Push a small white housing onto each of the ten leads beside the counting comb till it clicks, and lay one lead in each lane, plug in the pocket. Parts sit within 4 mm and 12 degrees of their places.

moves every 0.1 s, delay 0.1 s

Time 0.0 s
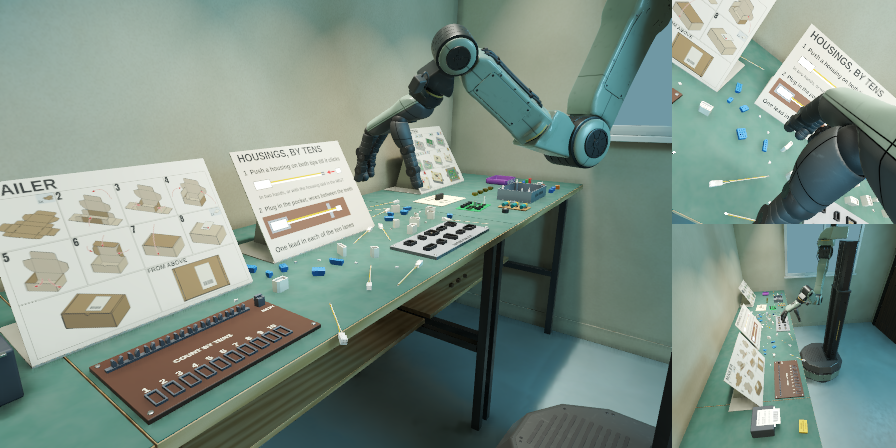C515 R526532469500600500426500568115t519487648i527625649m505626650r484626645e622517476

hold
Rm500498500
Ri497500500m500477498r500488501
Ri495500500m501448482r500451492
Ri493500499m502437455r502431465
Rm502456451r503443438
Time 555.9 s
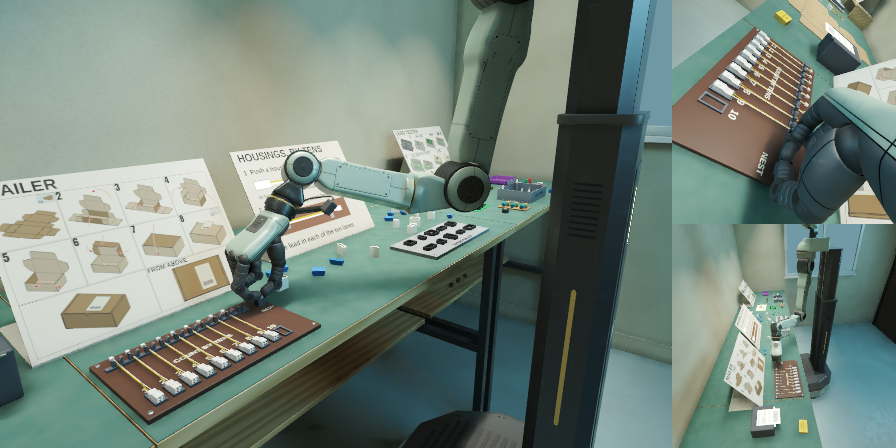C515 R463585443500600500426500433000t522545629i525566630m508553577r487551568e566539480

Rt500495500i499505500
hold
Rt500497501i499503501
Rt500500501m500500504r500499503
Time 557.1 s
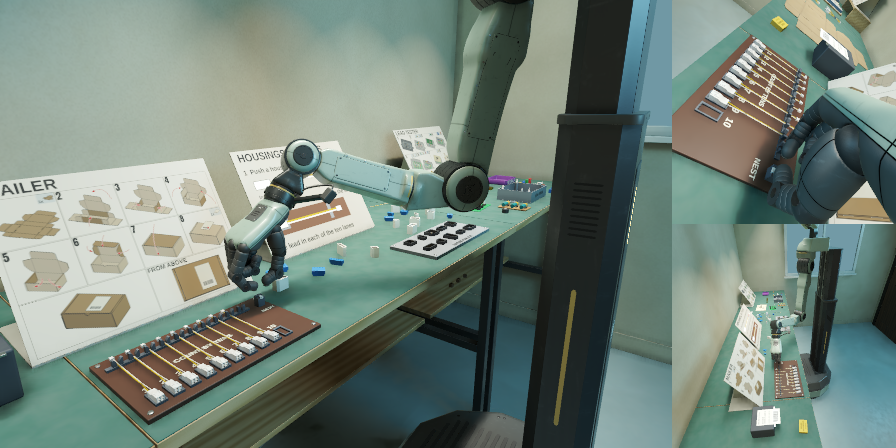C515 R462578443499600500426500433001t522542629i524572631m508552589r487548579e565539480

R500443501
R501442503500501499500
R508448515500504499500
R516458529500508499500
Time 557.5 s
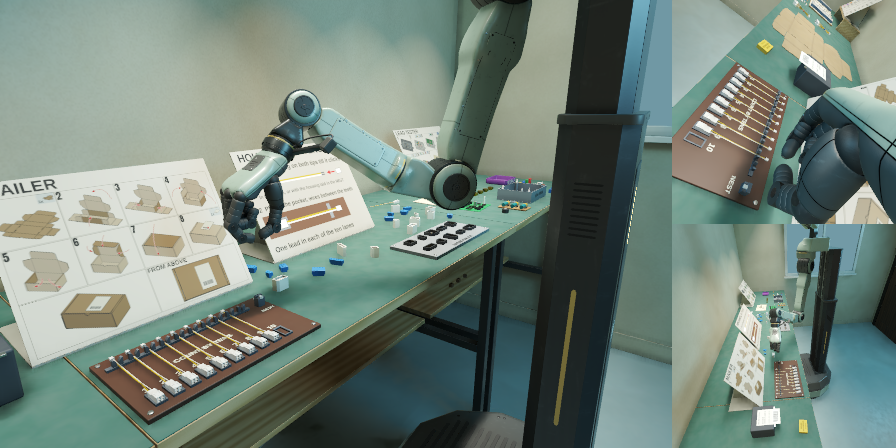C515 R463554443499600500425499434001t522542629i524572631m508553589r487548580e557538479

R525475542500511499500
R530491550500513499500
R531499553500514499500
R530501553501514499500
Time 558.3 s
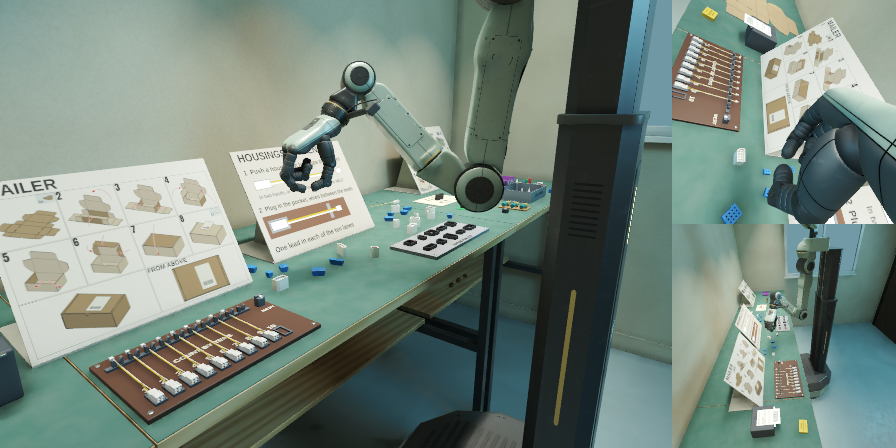C515 R486542483498600499406498465001t522542629i524572631m508553589r487548580e577541484

R519501556501513499500
R518501556502513499500
R518501556502513499500
R518500556501513499500
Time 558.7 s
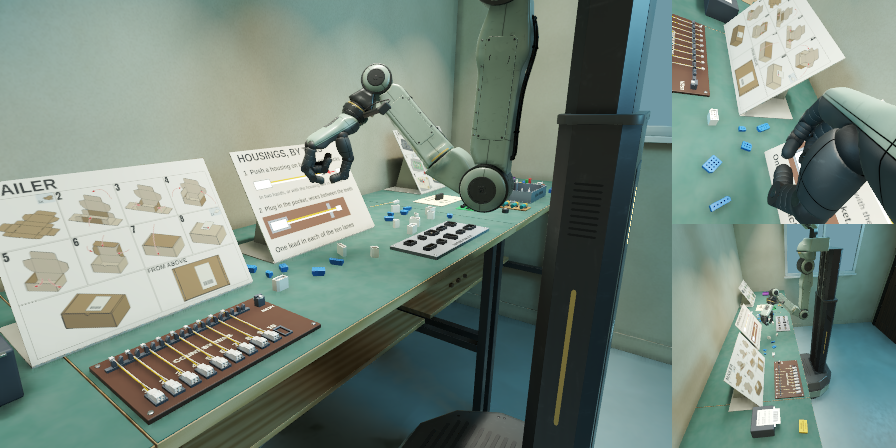C515 R496542508498600499401498484001t522542629i524572631m508553589r487548580e581541483

R518500557501513499500
R518501558501513499500
R519501559501513499500
R519500560501514499500
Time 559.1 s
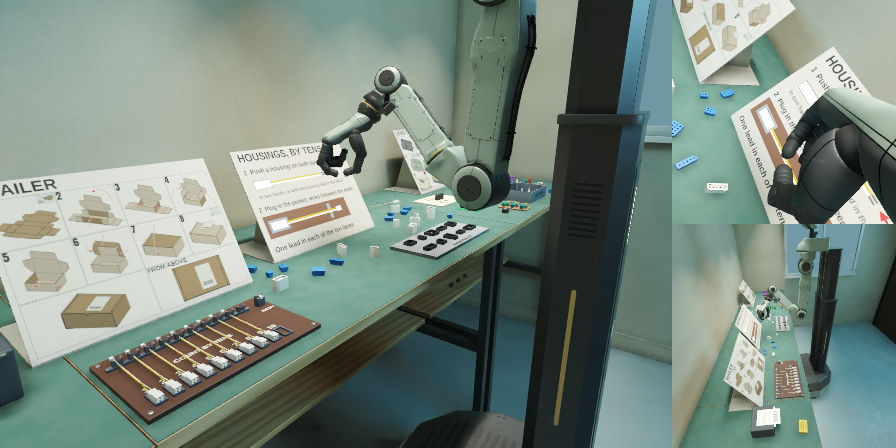C515 R505542532498600499400498504001t522542629i524572631m508553589r487548580e579541487

R519500559502514499500
R520501559502514499500
R520501559501514499500
R519500560501513499500
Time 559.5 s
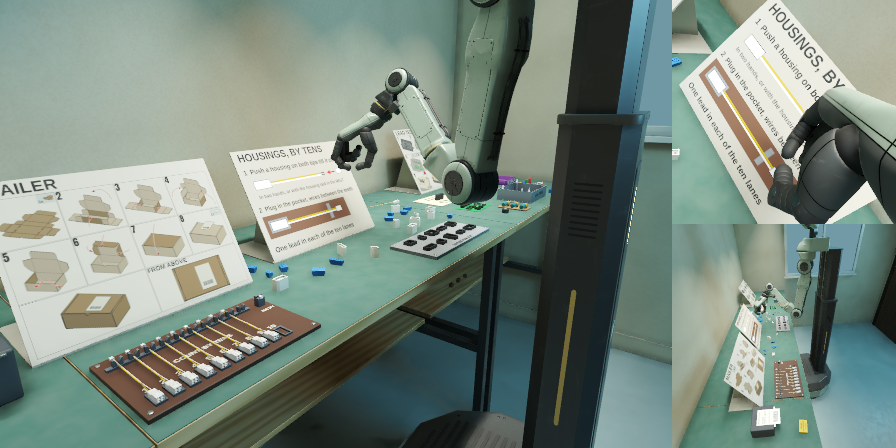C515 R514542558498600499403498524001t522542629i524572631m508553589r487548580e576540496

R519500559501513499500
R519500559501514499500
R519500559502514500500
R519500560502514500500
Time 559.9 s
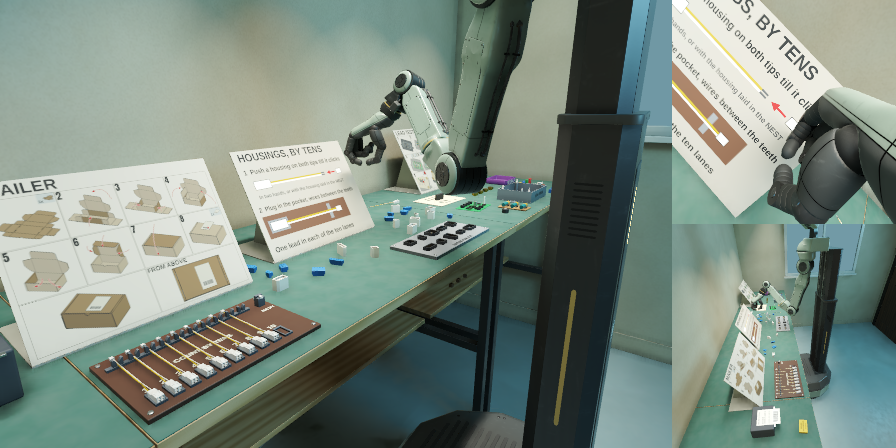C515 R523542583499600499410499543001t522542629i524572631m508553589r487548580e574537510

R518500560501514499500
R516500560501513499500
R513500561502513500500
R510500561502513500500
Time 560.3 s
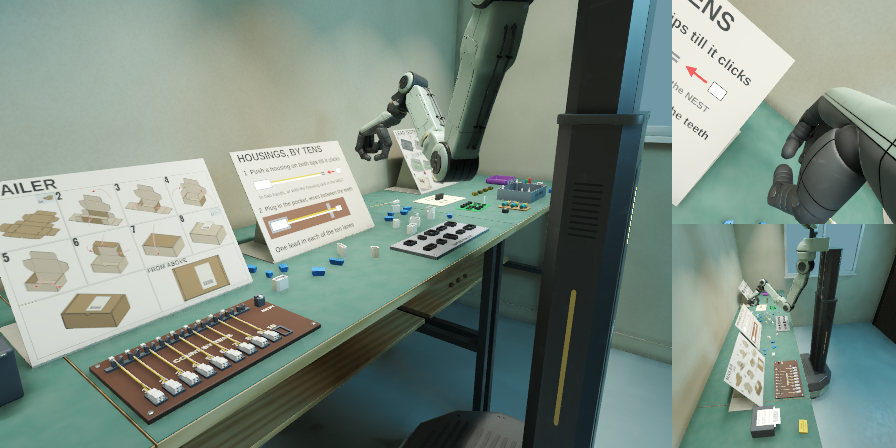C515 R532542609499600499420500560001t522542629i524572631m508553589r487548580e574531525

R509500561502513500500
R508500561502513500500
R508503561502512500500
R508506560502512500500
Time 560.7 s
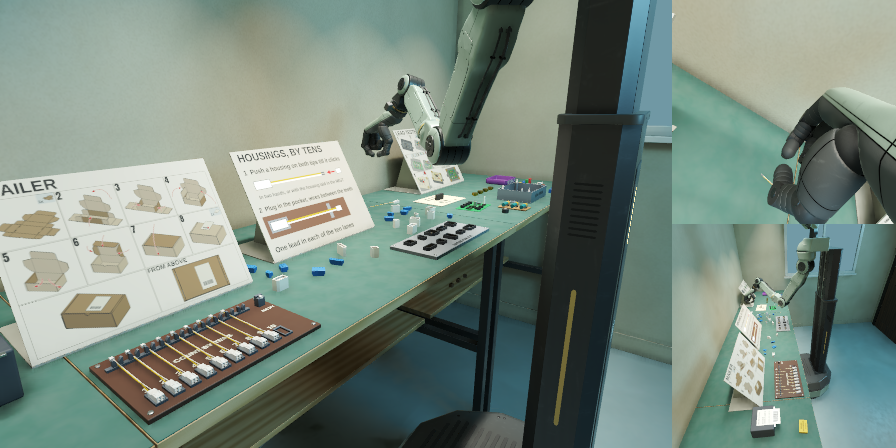C515 R537542636499600500433499575001t522542629i524572631m508553589r487548580e573522540

R507522548502510500500
R504541532502507500500
R502555517502504500500
R501559506
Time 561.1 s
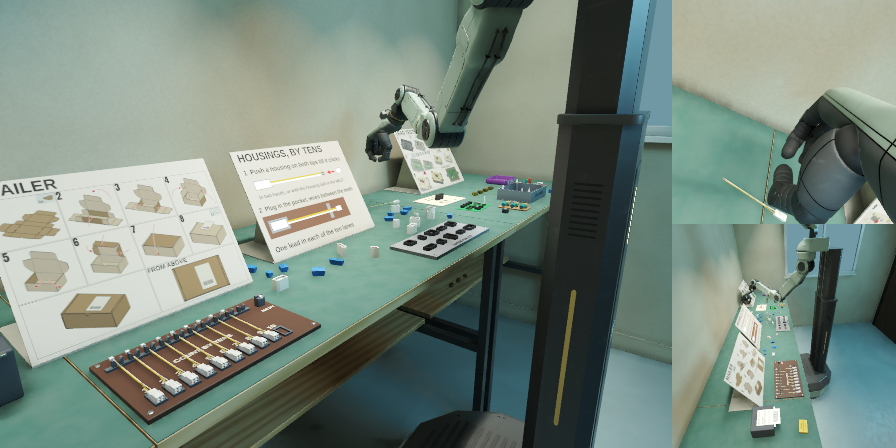C515 R540552657499600499444500583001t522542629i524572631m508553589r487548580e573514551

R500558500
R500553499
R500542499
R500531499
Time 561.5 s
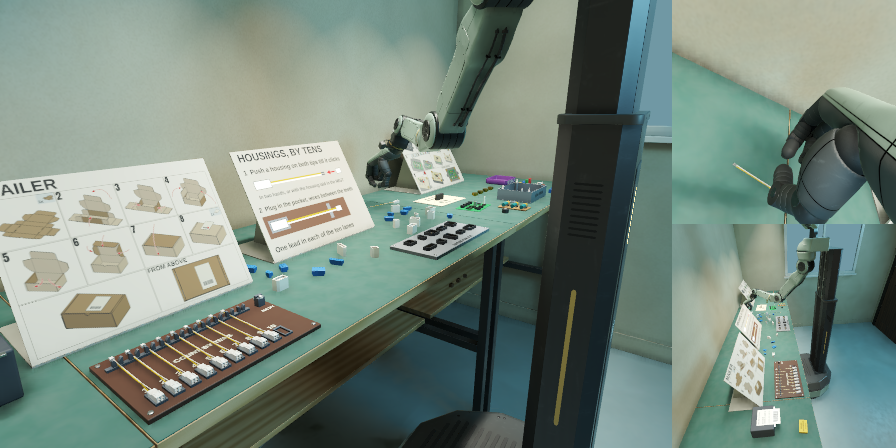C515 R541576658499600500445499584001t522542629i524572631m508553589r487548580e573515550

R500517500
R500506500
hold
hold
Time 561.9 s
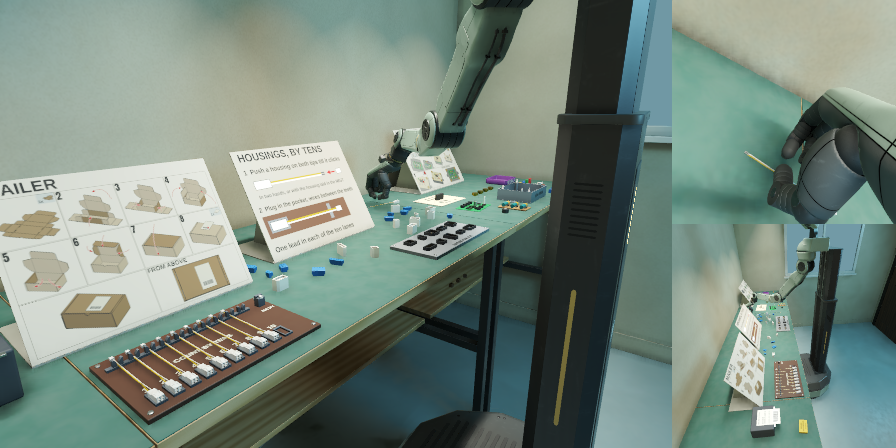C515 R541585658499600501445498584001t522542629i524572631m508553589r487548580e573514551

R499508500500502500500
R498517500500503500500
R498518500500502499500
R499514500
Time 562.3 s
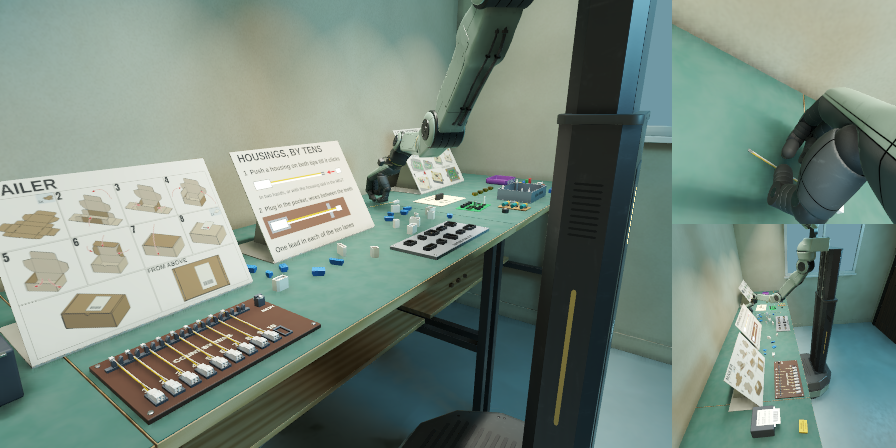C515 R540589658499600501447498585001t522542629i524572631m508553589r487548580e573514551

hold
R500503499
hold
R500502499500500500500
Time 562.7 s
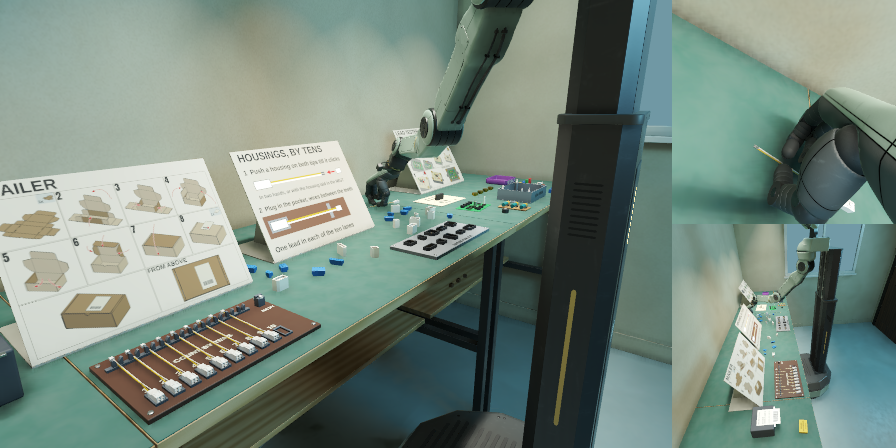C515 R540592659499600501448498585001t522542629i524571630m508553589r487548580e572513552

hold
Rt500501500i500499501
Rt500505500i500496501
Ri500495500
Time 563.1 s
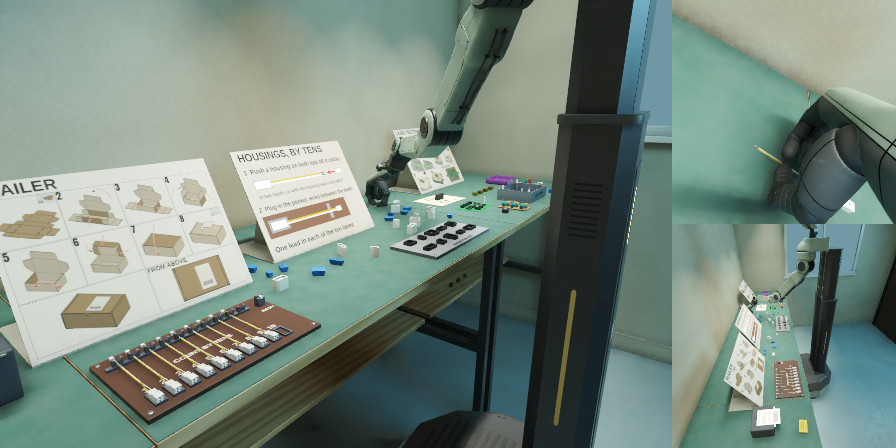C515 R540592659499600502448498585001t522542629i524571630m508553589r487548580e572513552

Rt500504500i501495500
Rt500504500i501495500
hold
Rt500499499i499500500
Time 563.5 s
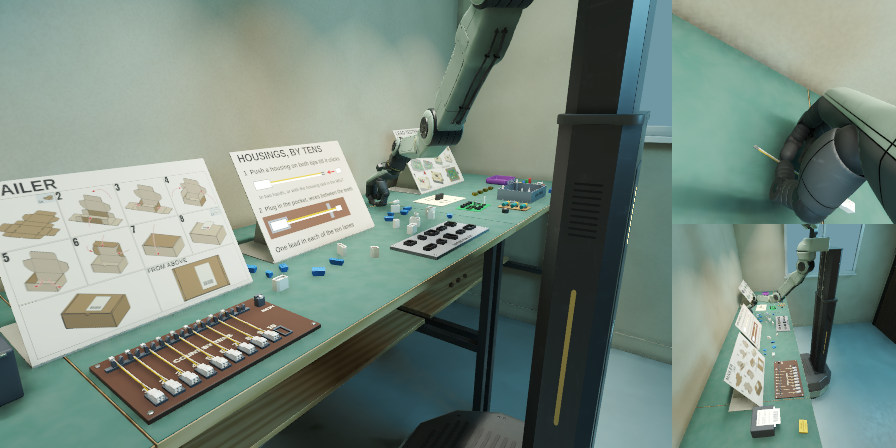C515 R540592659499600502448498585000t522547629i525565630m508553589r487548580e572513552

Rt500502498i500497499m500500499r500500499
Rt501505497i501495498m500500496r500500496
Rt501506498i501495498
Ri501495498m500500496r500500496
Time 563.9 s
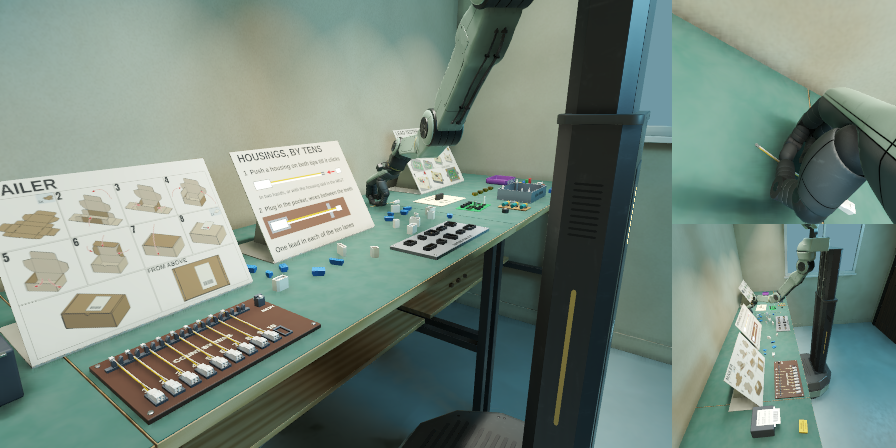C515 R540592659499600502448498585000t522548628i525563630m508553586r487548577e572513552

Rt500503499i500497499m500500496r500500497
Rm500500496r500500497
Rm500500497r500501497
hold
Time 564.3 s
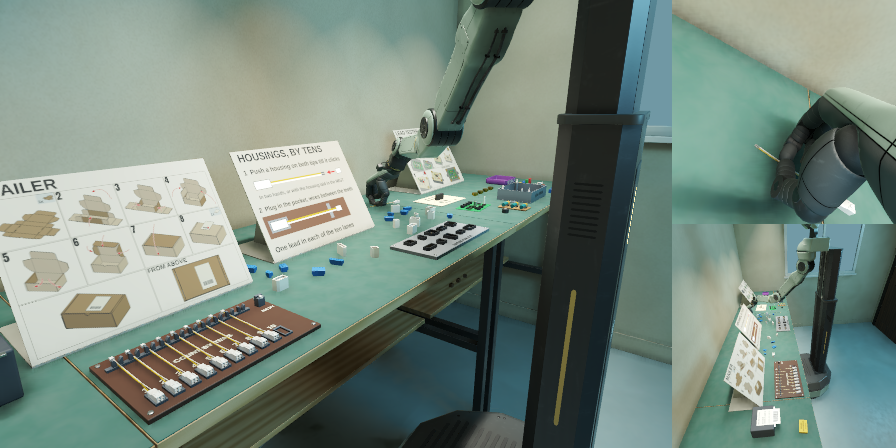C515 R540592659499600502448498585000t522549628i525563630m508553581r487549573e572513552

hold
R501500499
R501488499
R500473498
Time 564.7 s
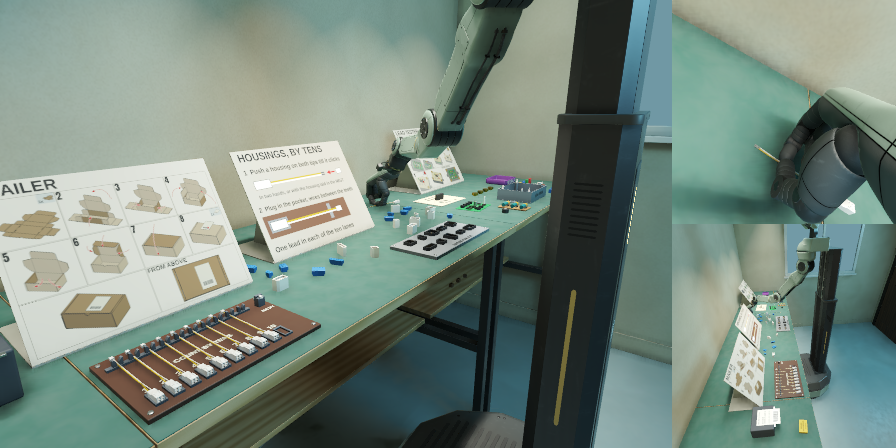C515 R540591658499600501448499585000t522549628i525563631m508553581r487549571e572513552

R500466493
R500466485
R500470479499499500500
R500478469498498500500t501504498i501496497r500501500
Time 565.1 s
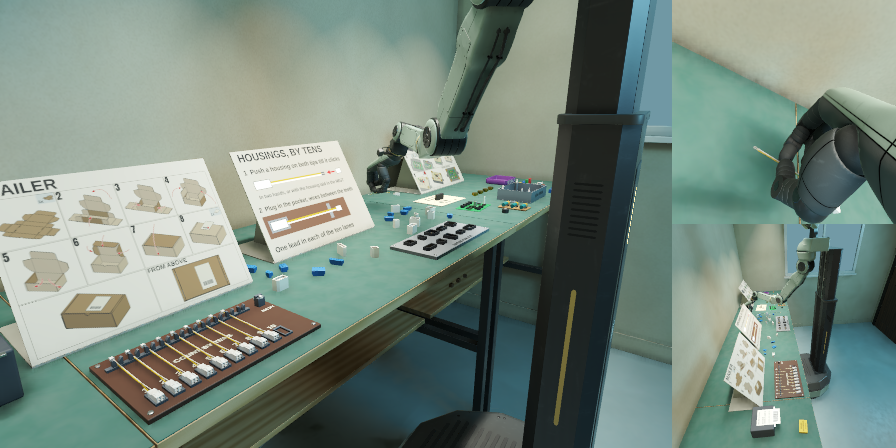C515 R540578655499600502448498586000t522549628i525563631m508553580r487549571e573519546

R501486460498497499500t501505498i501495497m500501498r500501499
R502489454498497499500m500501497r500501498
R501489449497497499500
R501490444497497499500m500500498r499501498
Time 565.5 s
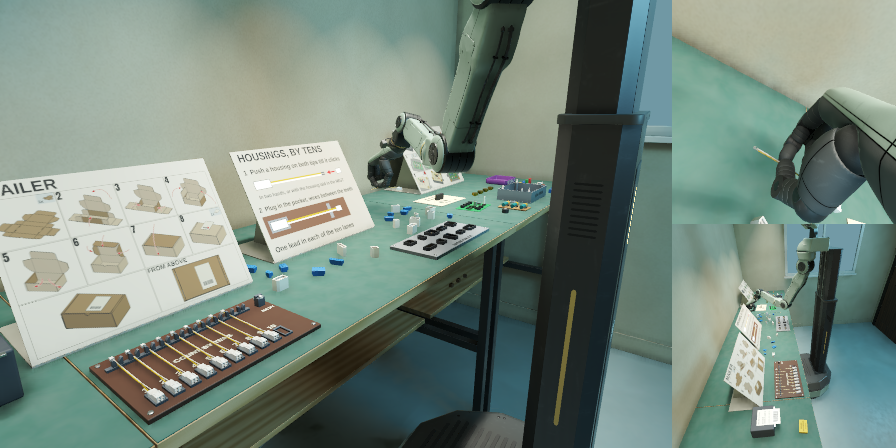C515 R540570636500600501445499583000t522549628i525563631m508554578r487551570e574528532

R500491441497497499500
R498491439497497499500
R495491438498497499500
R492493437498498498500
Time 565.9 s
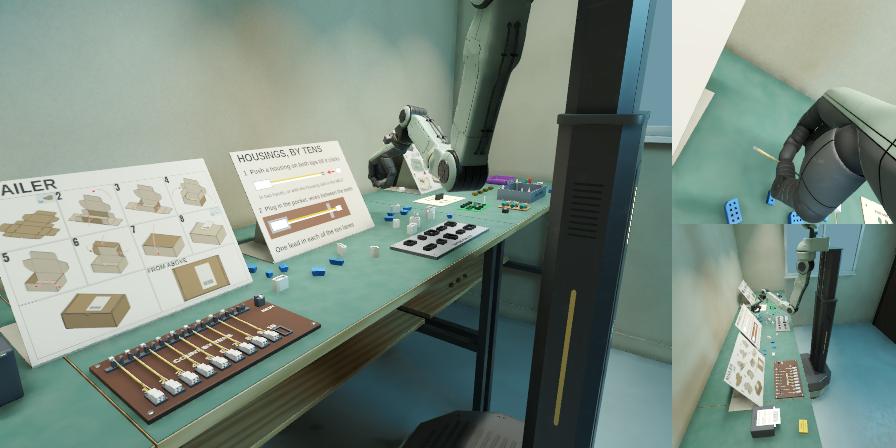C515 R539565610502600499442502581000t522549628i525563631m509554577r486551568e576536512

R489495438498499498500
R486497439498500498500
R481499439497501498500
R478501442497502498500
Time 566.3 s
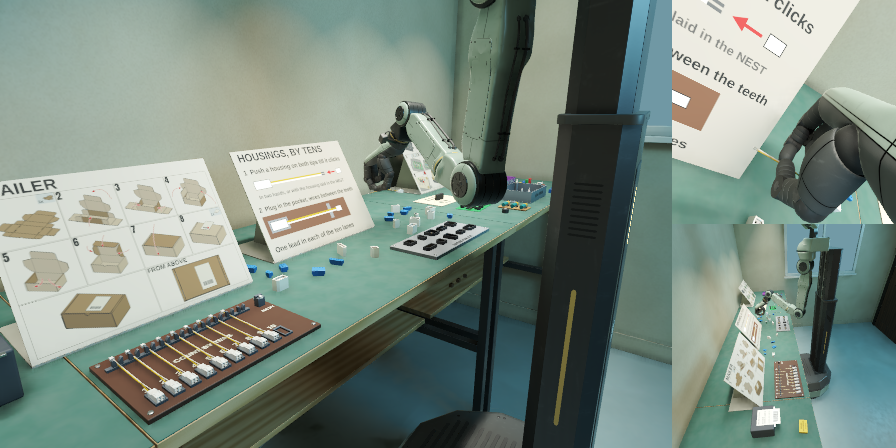C515 R533563582504600498442504581000t522549628i525563631m509554577r486551568e579540491

R478502447498503498500
R478502451498503499500
R479502454498503499500
R480502456498503499500
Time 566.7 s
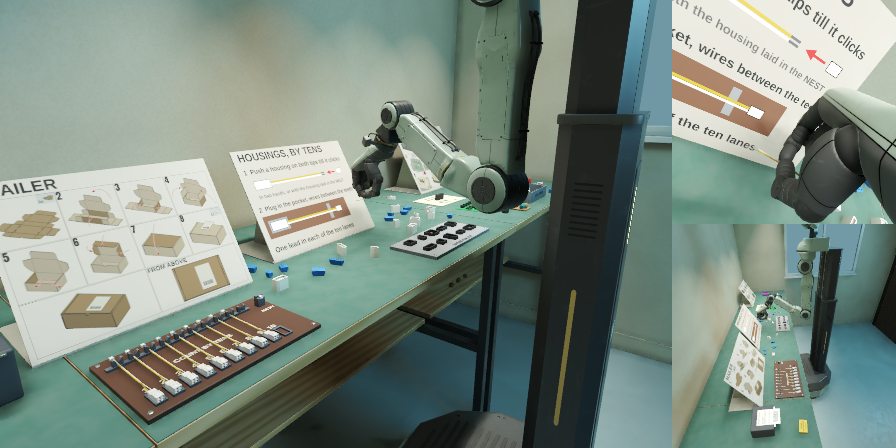C515 R522563560507600496446507584000t522549628i525563631m509554577r486551568e585541478

R480503457498503499500
R481502458499503499500
R482502459498503499500
R482502459498503500500
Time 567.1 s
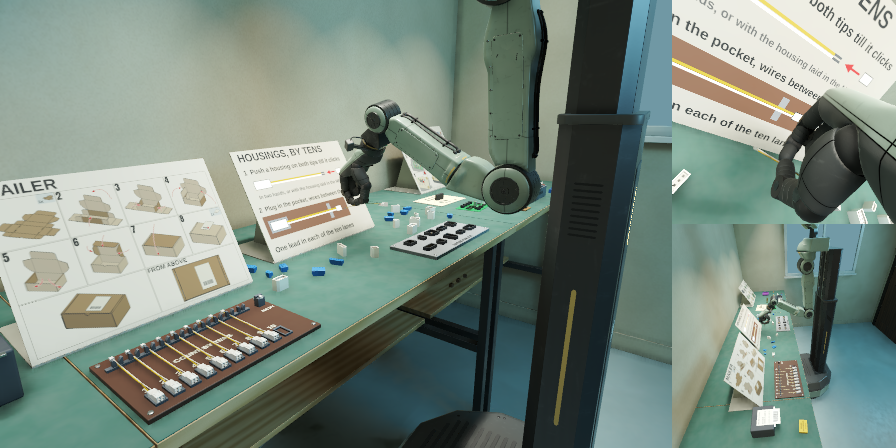C515 R513564541509599495450509586000t522549628i525563631m509554577r486551568e592540476

R483503458499502500500
R484504457499502500500
R485505456499502500500
R486505455499502500500
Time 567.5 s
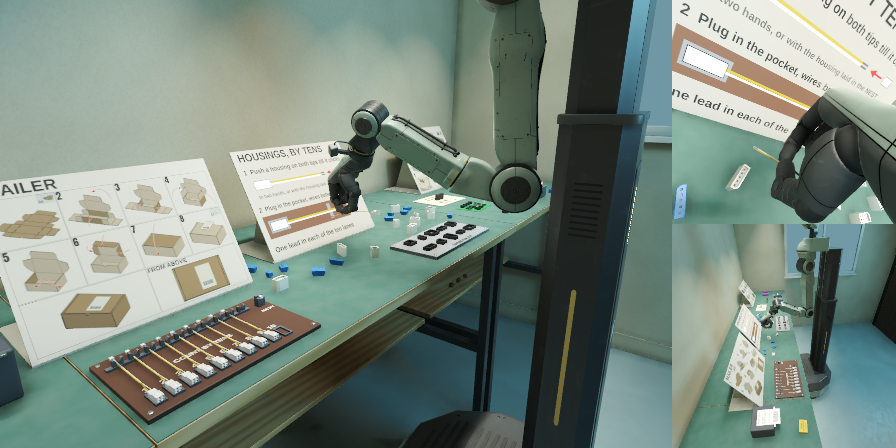C515 R506566522509599494454509588000t522549628i525563631m509554577r486551568e594540479

R487506455499502500500
R488506455499502501500
R488506454
R489508453499501501500
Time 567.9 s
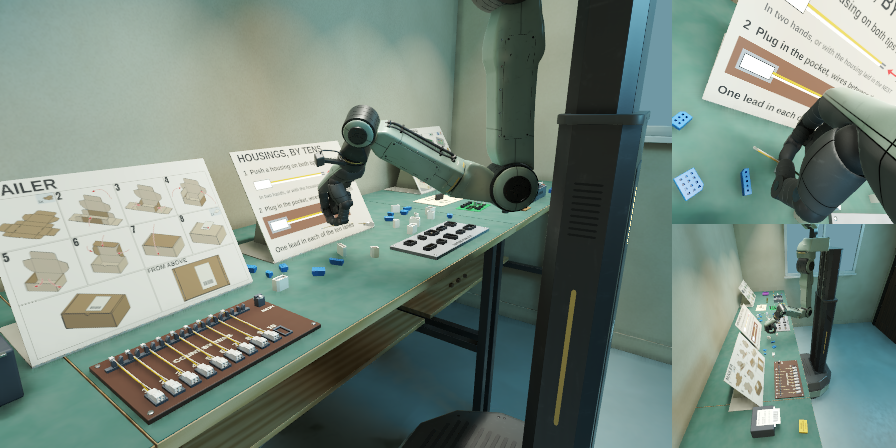C515 R499568503507600495457508590000t522549628i525563631m509554577r486551568e593540483

R491511451500502501500
R493513450501502502500
R496515449501501502500
R498517448501501502500
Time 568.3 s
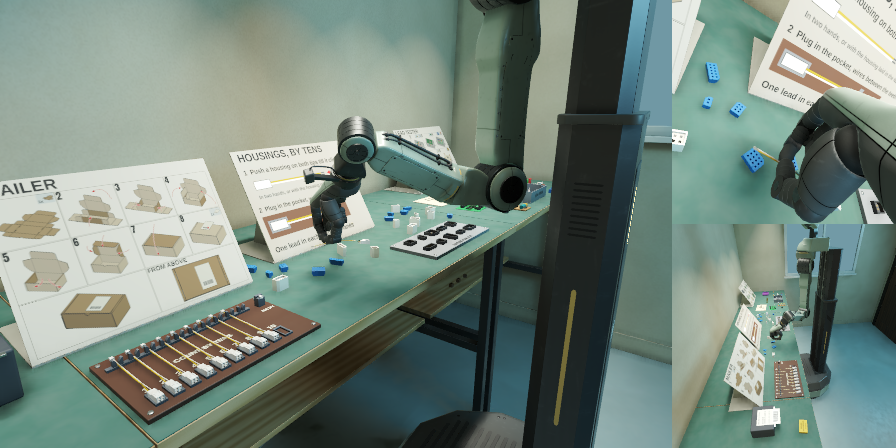C515 R495573481504600498459504591000t522549628i525563631m509554577r486551568e587541484

R500518449501501502500
R499518451501501502500
R500516459501500502500
R500511469500500501500
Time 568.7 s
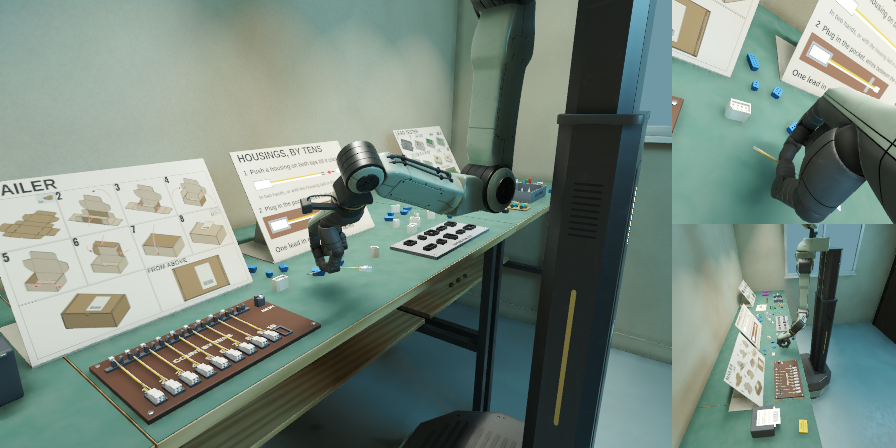C515 R494581459500600502461499592000t522549628i525563631m509554577r486551568e580541481

R499506482
R499502494499500500500
R500501499
hold
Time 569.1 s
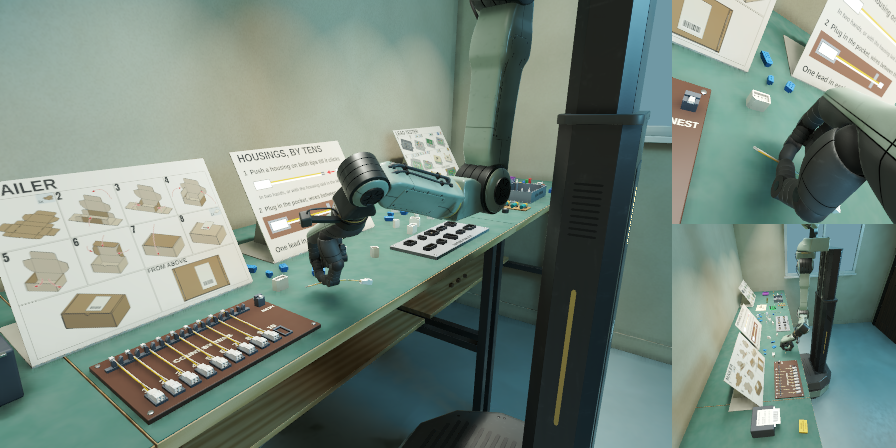C515 R494583453499600502461498592000t522549628i525563631m509554577r486551568e576541478

hold
R500506500
R500516501
R500520501
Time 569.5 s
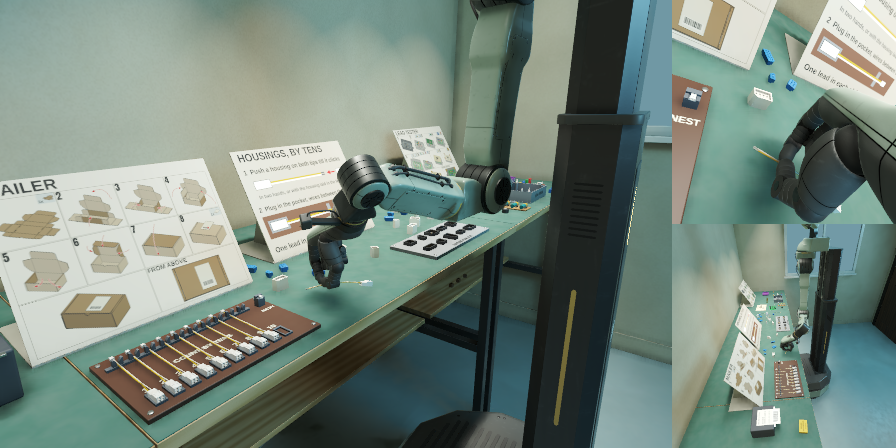C515 R494585453499600502461498592000t522549628i525563631m509554577r486551568e577541478

R501518500
R501512500
hold
hold
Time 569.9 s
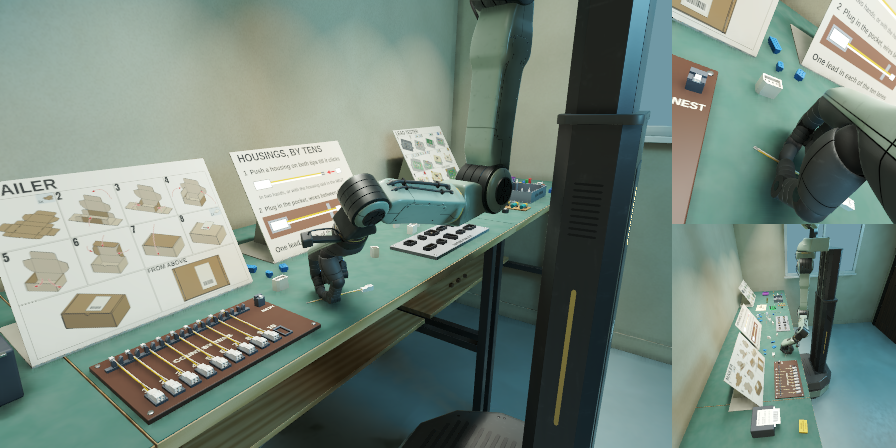C515 R494592453499600502461498592000t522549628i525563631m509554577r486551568e577541479

Rt501503499i501496498m500500501
Rm500500502r501499501
Rt500501500i500498499m500500501r500500501
Rt499500500i499500500m500500499r500501500
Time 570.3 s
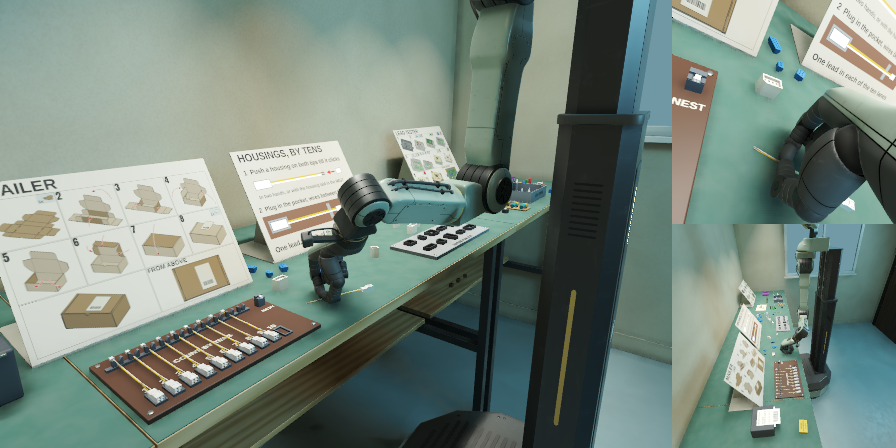C515 R494592453499600502461498592000t522549629i525563631m509554578r486551569e578541479

Rt500499500i500501500r499501499
hold
Rt500498500i500502500
Rt500498500i499503500
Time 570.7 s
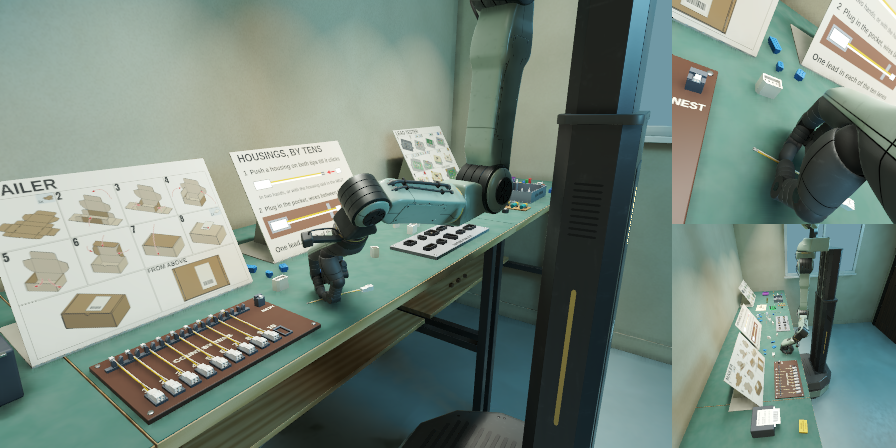C515 R494592453499600502461498592000t522548629i525564631m509554577r485552568e578541479

Rt500494500i499506500m500500501r501499501
Rt500492500i499509500m500499506r501498505
Rt500494500m500498509r501497508
Rm499499509r500498508
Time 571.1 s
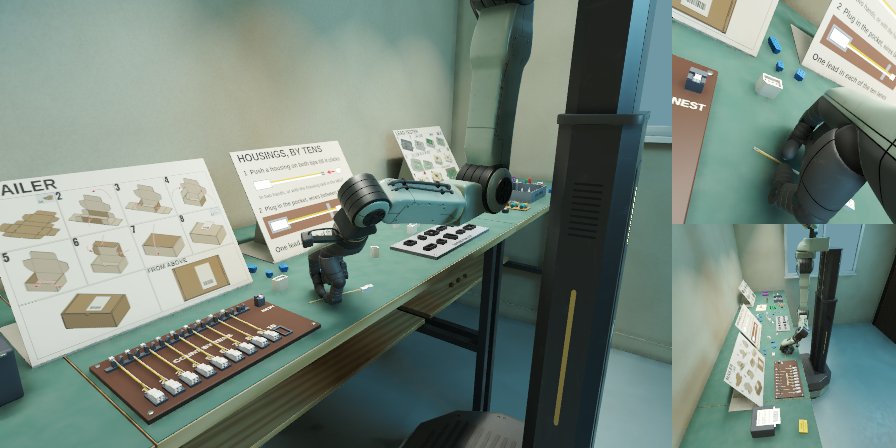C515 R494592453499600502461498592002t522541629i524572630m509553581r486550572e578541479

Ri500501500m499500506r500499506
hold
Rm500501502
Rr500500501
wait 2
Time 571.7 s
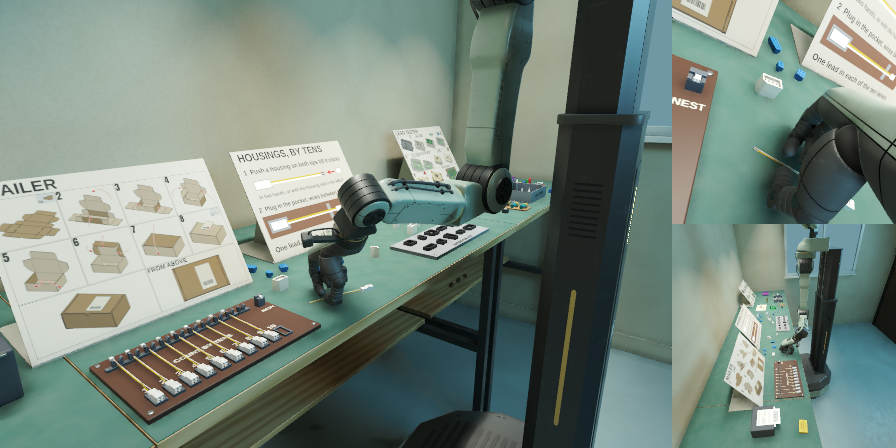C515 R494592453499600502461498592005t522539629i524574631m508553589r486548580e578541479

R500498500
R500495500
R500488500
R499479500500499500500
R498480500500491500500
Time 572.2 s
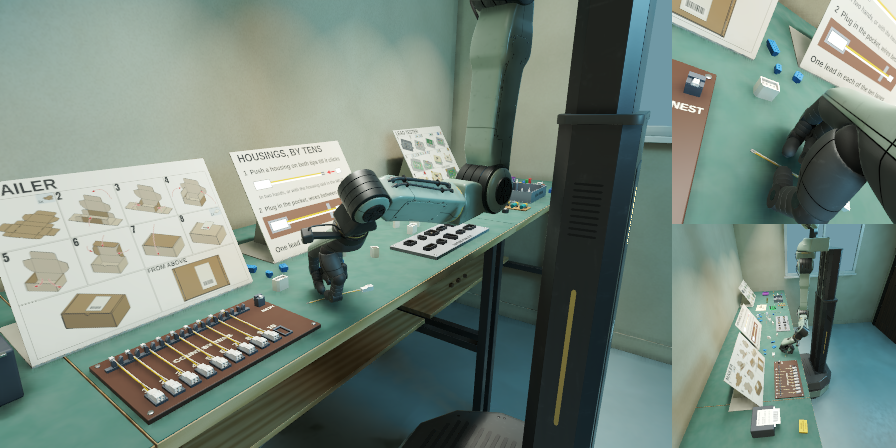C515 R494589453499600502461498592005t522539629i524574631m508553589r486548580e578541479

R497489499500480500500
R496497498500473500500
R495499498500471500500
R495500498500471500500
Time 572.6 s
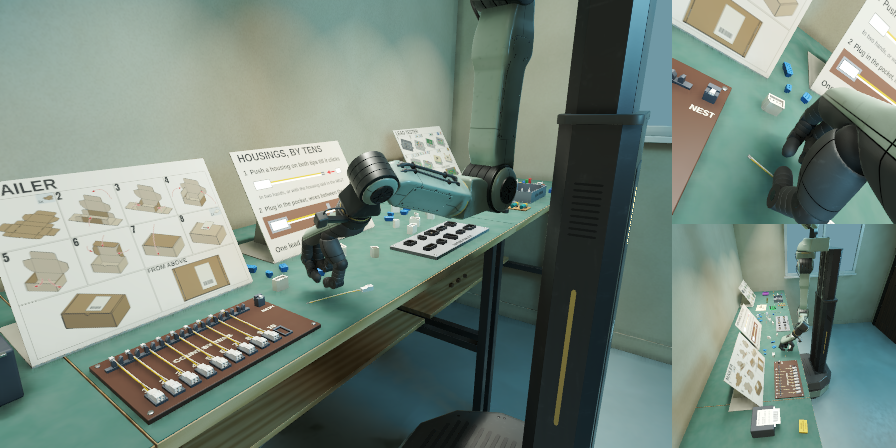C515 R493583452499600501438498579005t522539629i524574631m508553589r486548580e582541482

R495500498499471501500
R495500498499471501500
R496500499500471501500
R496500499499471501500
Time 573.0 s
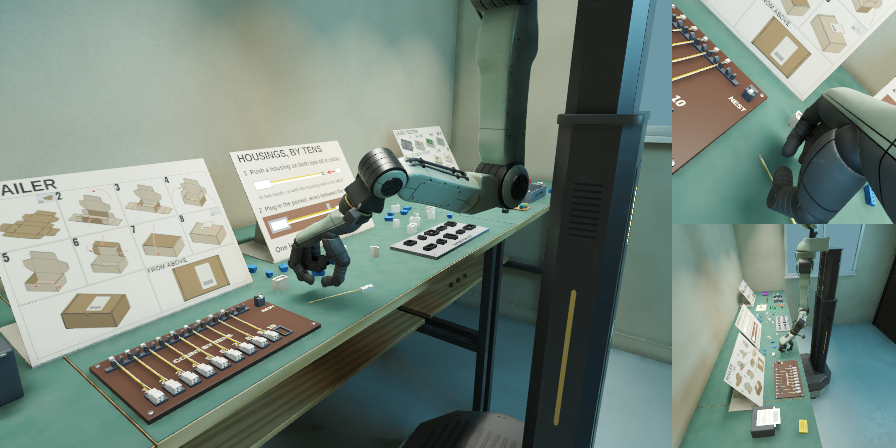C515 R490583452499600501410499544005t522539629i524574631m508553589r486548580e591540488

R495500498499472501500
R495500498499473501500
R495500498499474500500
R496501499499475500500
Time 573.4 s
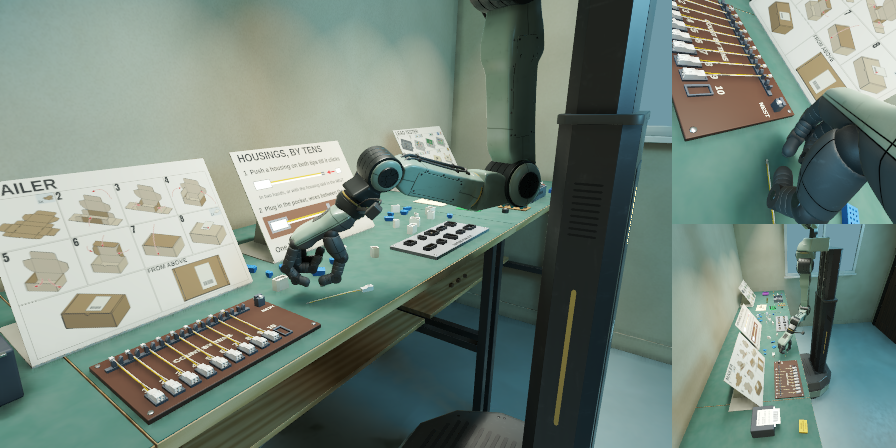C515 R488583451499600500400499502005t522539629i524574631m508553589r486548580e597540489

R496501499499475501500
R495500499500475501500
R495500498500474500500
R495500498500473500500
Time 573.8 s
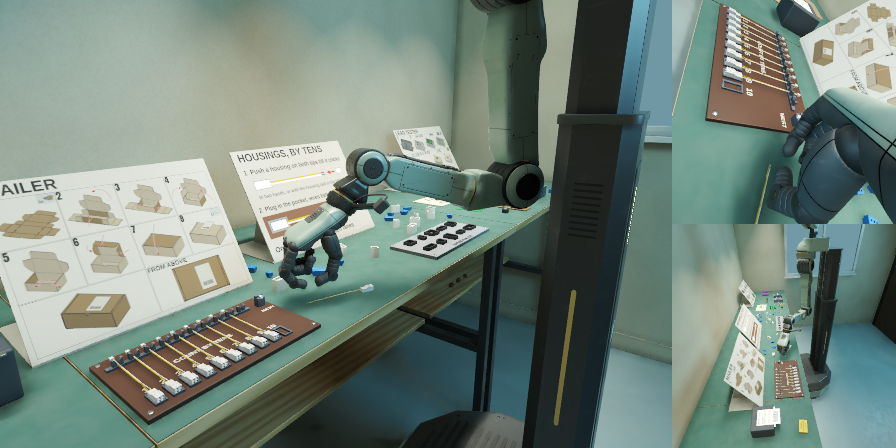C515 R486583450498600500407498464005t522539629i524574631m508553589r486548580e596540486

R495500499500472500500
R494499498499472499500
R495500498499472499500
R495500498500471500500
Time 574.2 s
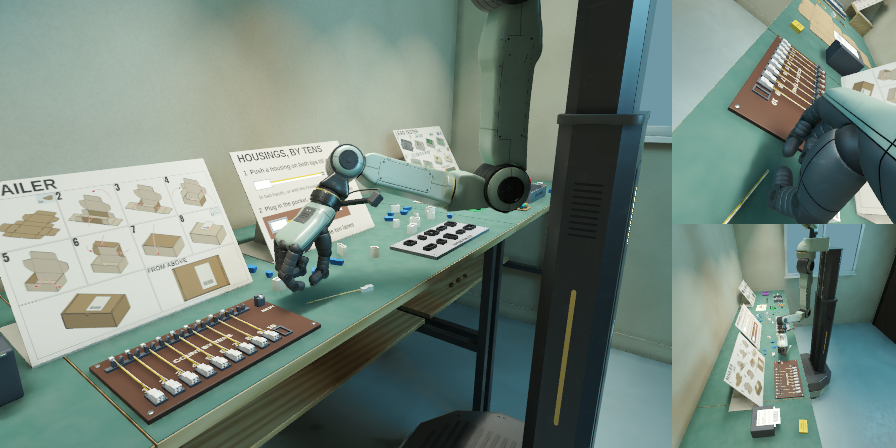C515 R484583449499600499430498428005t522539629i524574631m508553589r486548580e587541483

R495500498500471500500
R495500498500471499500
R494500499500471499500
R494500499501471499500
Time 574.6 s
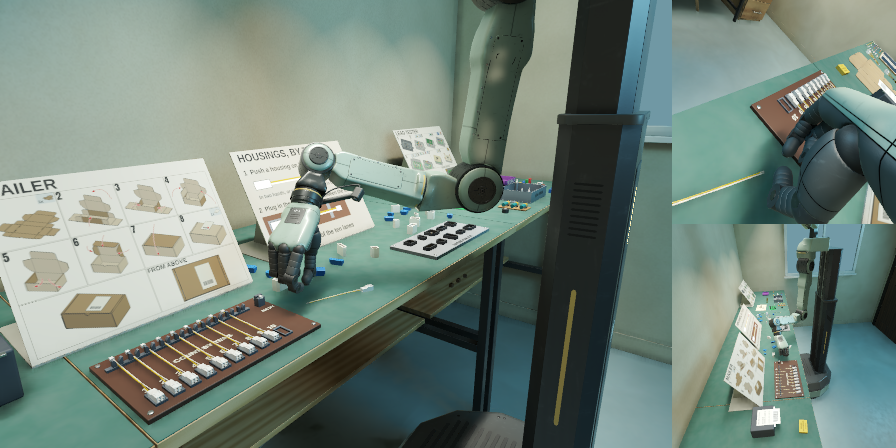C515 R482583448499600498468498405005t522539629i524574631m508553589r486548580e572540482

R495501498501471499500
R495501497500472499500
R496503498500476499500
R497505499500481499500
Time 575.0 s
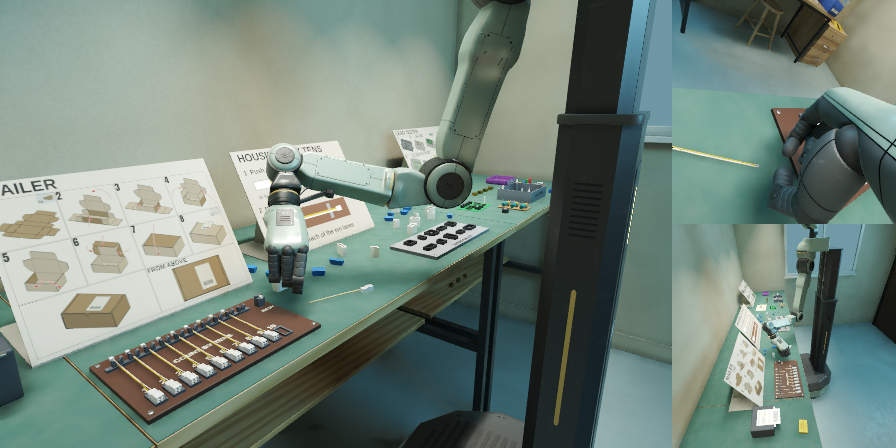C515 R479583448500600498512498401005t522539629i524574631m508553589r486548580e556537482

R498504499500489500500
hold
hold
Rt501501500i500499500
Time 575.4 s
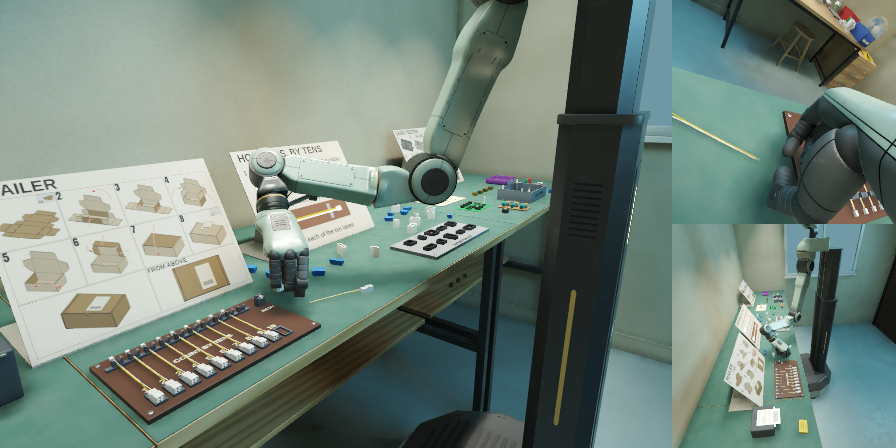C515 R478585447500600498531498405005t522539629i524574631m508553589r486548580e549535481

Rt500504500i500496500
Rt500502499i500498499r500500499
Rt500499500i500499500r501500500
Rt500501500i500498500r501500500
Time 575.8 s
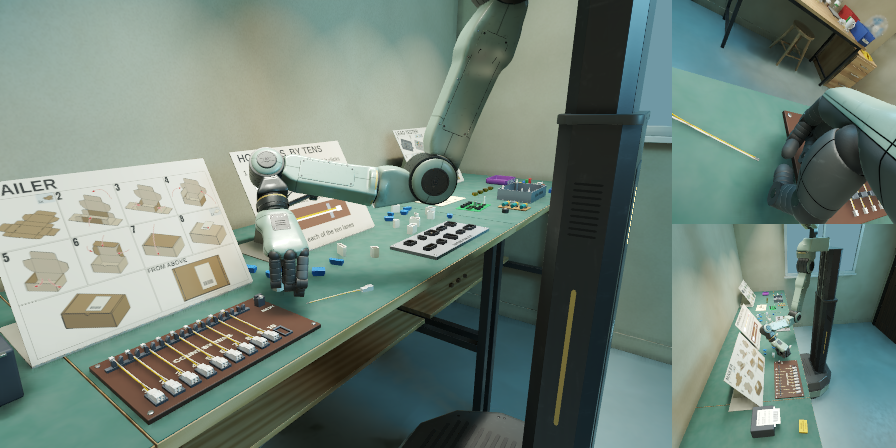C515 R478585447500600498530498405002t522541628i524571630m508553589r487548579e549535481

Rt501503499i501496499m500500499r500500499
Rt500500501i500499500m500500501r499500500
Rt500499500m500500501
Rt500503499i500497499m500500499r500500499
Rt500500499i500500501m500499500r500500501
Rt500500501i500501501m500500501r500500501
R505502502t500500501m500500501
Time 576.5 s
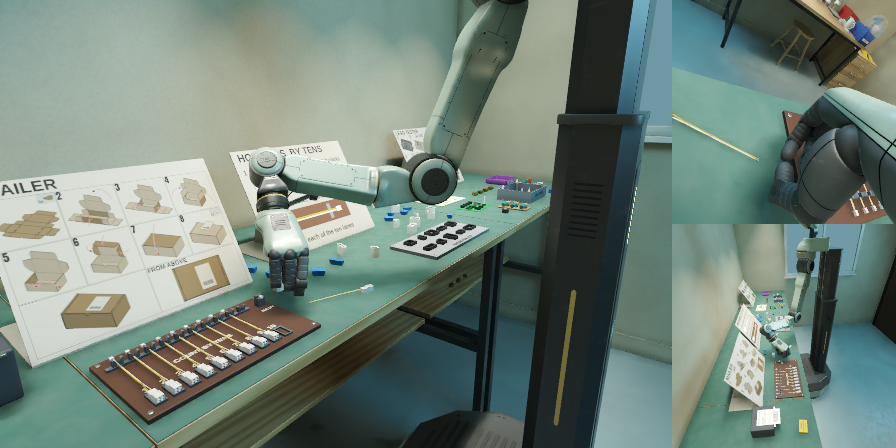C515 R478585447500600498530498405000t522543628i524569631m508552589r486548579e549535481

R510505503
R513506503
R513506503
R512507504
